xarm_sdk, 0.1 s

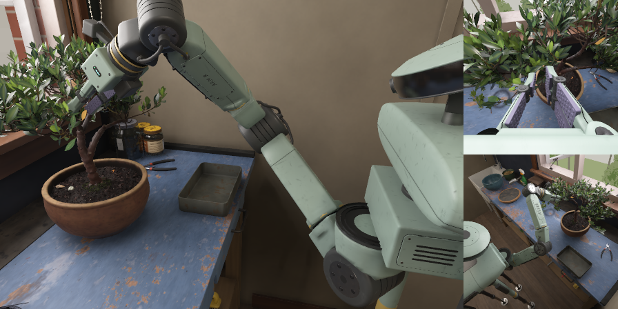R 779 -7 377, 78 -17 -60, -21 -98 0, 18. Camera 381 489 535, 19 -89 -42, -98 -22 1
arm.set_servo_cartesian([778.9, -7.1, 377.5, 180.0, -53.2, -11.9])
arm.set_gripper_position(125)

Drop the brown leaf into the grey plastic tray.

arm.set_servo_cartesian([782.0, -8.1, 375.0, 180.0, -53.3, -11.9])
